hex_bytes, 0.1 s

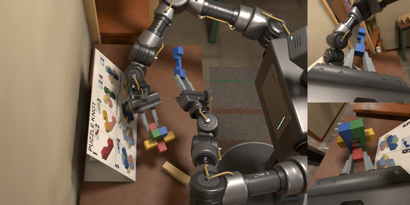R 8 1500 752, 28 67 -69, -90 -6 -43, 27. L 110 1352 866, -40 4 92, 73 62 29, 27. Base. Camera 2440, 1 87 50, 100 -1 0

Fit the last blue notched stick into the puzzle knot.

80D8107B98397FB7E4FFF8577737957E08818B2FFB800800800
